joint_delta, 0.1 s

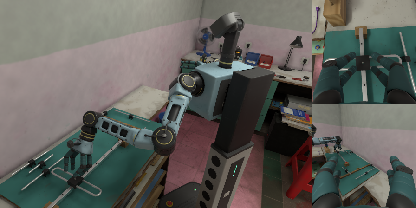R joints 4 50 -2 133 118 -51 34, 385 -78 368, 19 98 -7, 98 -18 12, 112, tips 19 -66 131, 19 66 131, -19 66 131, -19 -66 131. L joints -50 38 63 102 -153 91 -10, 109 725 124, -25 49 -83, 90 44 -1, 33, tips 19 24 131, 19 -26 131, -19 -25 131, -19 26 131. Torso joints 701. Base. Camera -584 861 804, 71 -53 -47, -56 -83 9

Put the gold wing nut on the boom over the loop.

L464462473629508469455490t500499500i500503500m500503500r500497500 B500500500
